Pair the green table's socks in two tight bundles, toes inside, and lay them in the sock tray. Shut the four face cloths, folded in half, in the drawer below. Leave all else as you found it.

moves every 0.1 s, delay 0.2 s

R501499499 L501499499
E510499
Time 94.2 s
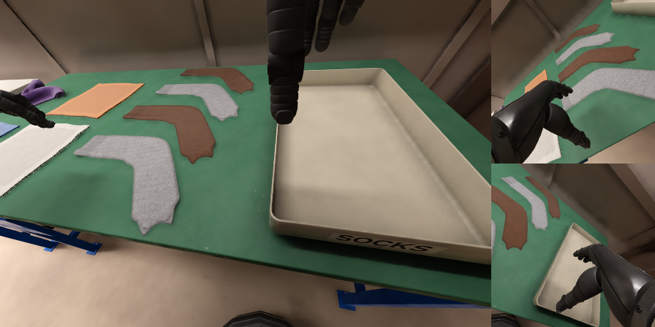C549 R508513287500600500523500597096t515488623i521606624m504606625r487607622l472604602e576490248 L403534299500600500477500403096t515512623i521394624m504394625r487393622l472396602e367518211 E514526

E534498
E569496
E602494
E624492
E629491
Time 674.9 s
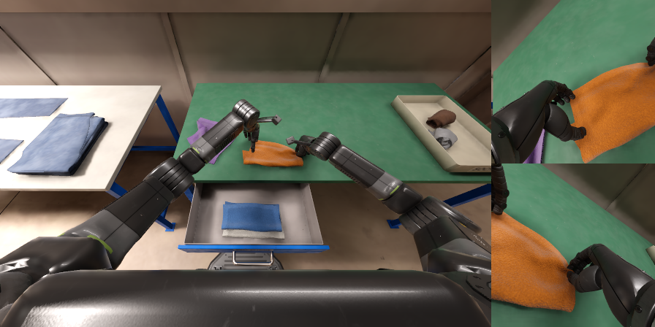C555 R560645364492599506521495598000t518547621i522561626m504556624r487552621l473554609e610598276 L511639374503598478483479404065t515493624i521414626m504413625r487413622l472411609e450596305 E500554

L503505507e506492504
L501506504e502495502
L501507501e501497501
L500504500e499498501
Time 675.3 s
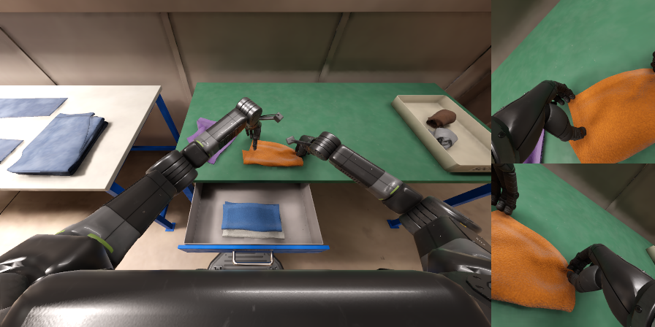C555 R560645364492599506520496598000t518547621i522561626m504556624r487552621l473554609e610598276 L513640378503598478483479404065t515493624i521414626m504413625r487413622l472411609e453592307 E500554

hold
hold
hold
hold
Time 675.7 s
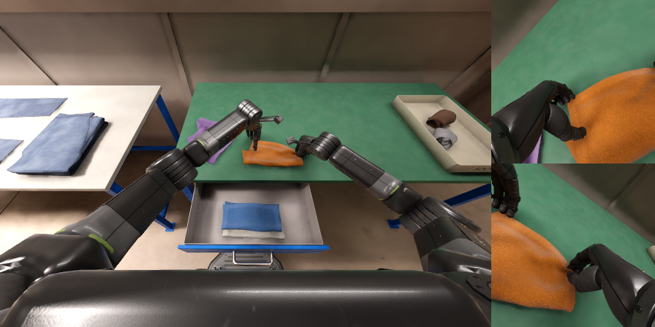C555 R560645364492599506520495598000t518547621i522561626m504556624r487552621l473554609e610598276 L513642379503598478483479404065t515493624i521414626m504414625r487413622l472411609e453591308 E500554

L499500499
L499501499
hold
L499501499
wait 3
L500501501
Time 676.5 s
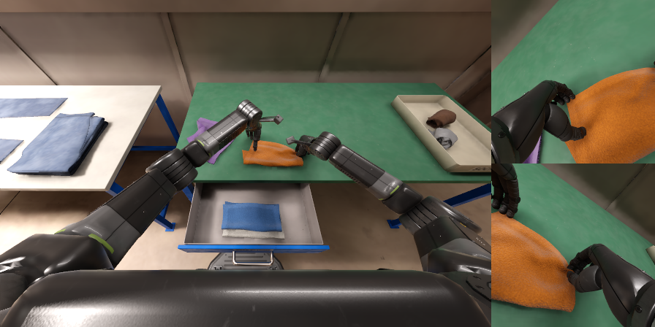C555 R560645364492599506521495598000t518547621i522561626m504556624r487552621l473554609e610598276 L513643379503598479483479404064t515493624i521414626m504414625r487413622l472411609e453591308 E500554

L502501505i500499499m500499500
L504501509m500499501
L504501511m500498501
L504501511m500497501
L504502511
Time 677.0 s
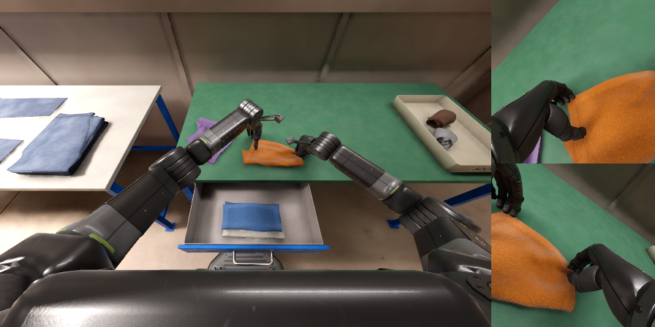C555 R560645364492599506521495598000t518547621i522561626m504556624r487552621l473554609e610598276 L514643381503598479483479404064t515493624i521414625m504415625r487413622l472411609e455589308 E500554

L504502511i501498501m500496501
L503502511m500495501
L503502511
L503502511i500498500m500494501
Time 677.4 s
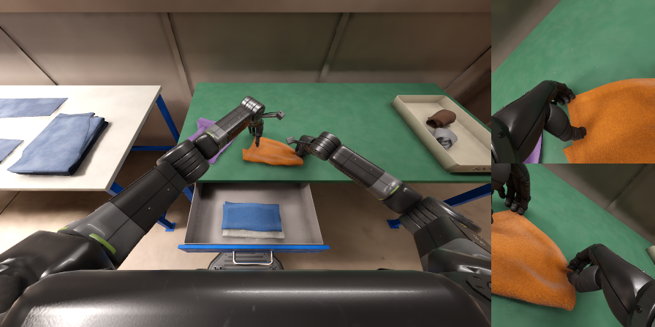C555 R560645364492599506521495598000t518547621i522561626m504556624r487552621l473554609e610598276 L516643385503598479483479404064t515493624i521414625m504415625r487413622l472411609e462585309 E500554

L503503508
hold
Lm500494501
hold
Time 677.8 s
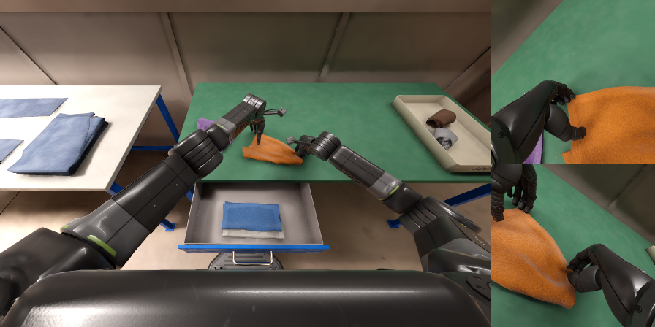C555 R560645364492599506521495598000t518547621i522561626m504556624r487552621l473554609e609598276 L518643389503598479483480404064t515493624i521414626m504414625r487413622l472411609e471576310 E500554

hold
L497502499501501499500i499497500
L497503499503502499500m500493501
L496504499505503499500m500494500e473520500
L496504497507504498500e471520500
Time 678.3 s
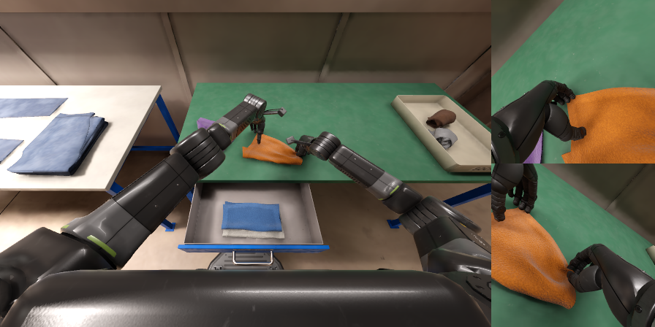C555 R560645364492599506521495598000t518547621i522561626m504556624r487552621l473554609e609598276 L518643390504598480483481403065t515493624i521413626m504413625r487413622l472411609e472576310 E500554

L496505496507505498500i500500499e470519499
L496504496508506498500e472517498
L496504497508506498500m499498501e475514498
L496504497508505497500i501501500e477511498
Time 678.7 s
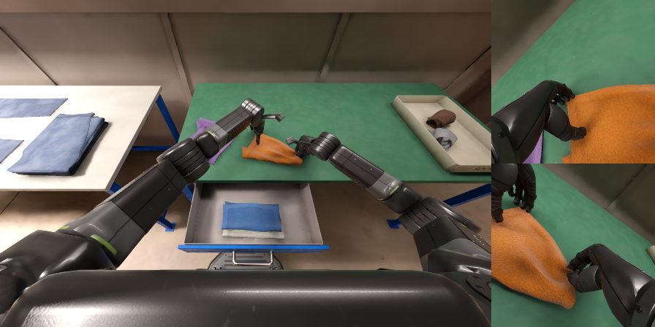C555 R560645364492599506520495598000t518547621i522561626m504556624r487552621l473554609e609598276 L517644390505599489478490403067t515493624i520411625m504410625r487413622l472411609e461584310 E500554

L497504497506504498500m499499501e482509498
L497503497504503498500m500500501e488507498
L498502498502502499500
Li500501501m500501500
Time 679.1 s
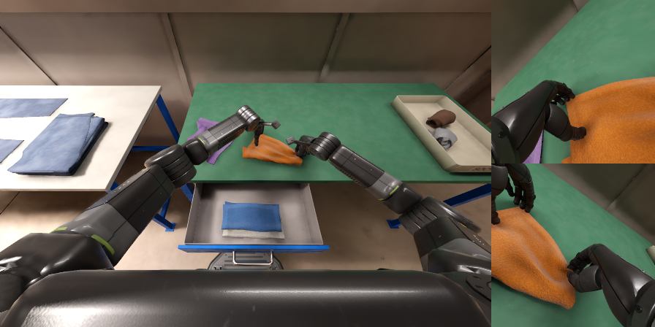C555 R560645364492599506521495598000t518547621i522561626m504556624r487552621l473554609e610598276 L516645389507600499471501404067t515493624i521412625m504410626r487413622l472411609e452589309 E500554

Lm500502500
Lt499501500
Lm500502500
Lm500502499
L498503499t498501500m500502499
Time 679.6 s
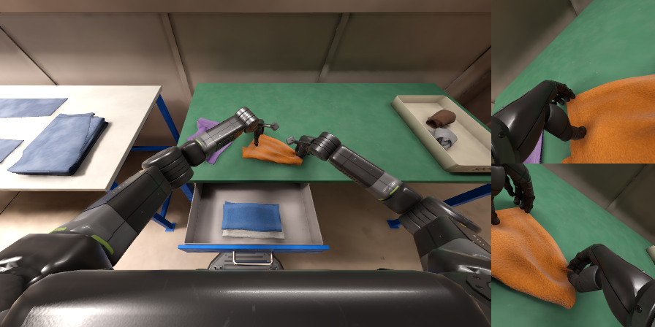C555 R560645364492599506521495598000t518547621i522561626m504555624r487552621l473554609e609598276 L516645389508600500469503405065t516493624i521413626m504412626r487413622l472411609e450589309 E500554

Lm500502499
hold
hold
Lt498502500
Lm500500501
hold
Lm501500501
Lt498502500
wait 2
Lt499500500i500499500r500503500l500503500
L498503498t500491500i500503500m499503500r500505500l500505500
Lt501480498i499509499m499506499l500504499
L498503498t502467494i499516498m500510498r500503500
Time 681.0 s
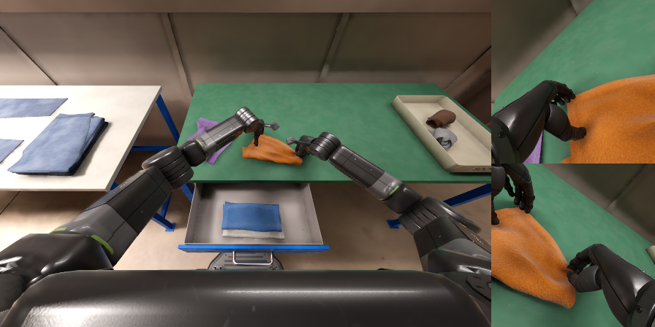C555 R560645364492599506521495598000t518547621i522561626m504555624r487552621l473554609e609598276 L516645389508600500470503405065t515493624i521413626m505414626r487413622l472413610e451589309 E500554

L498503498t503465491i499519497m500513498r500506500l500503498
L498502498501500500500t501479494i500515498m500512499r500510500l500508499
L498502497t500496500i500507499m500509500r500512500l500511500
L498502497t499507504i500502501m500506501r500511500l500510500
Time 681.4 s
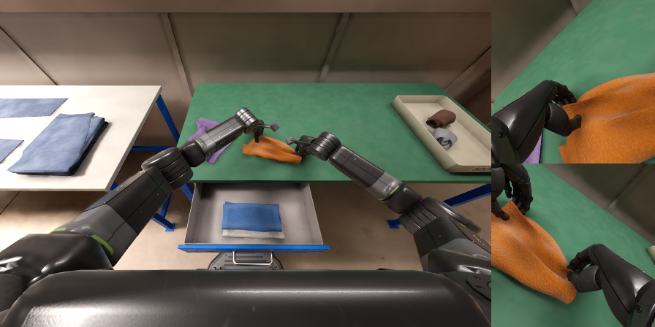C555 R560645364492599506521495598000t518547621i522561626m504555624r487552621l473554609e610598276 L516645388508600500469503405021t517463620i520429624m504424624r487419622l473418609e450590309 E500554

L498502497t499508504i500499501m500502501r500506500
L498502497500500500500t499512504i500496501m500498501r500500499l500499500
L498503497t498514503i501495501m500497501r500497500
L498503497t499513503i501495501m500497501r500496500l500496500
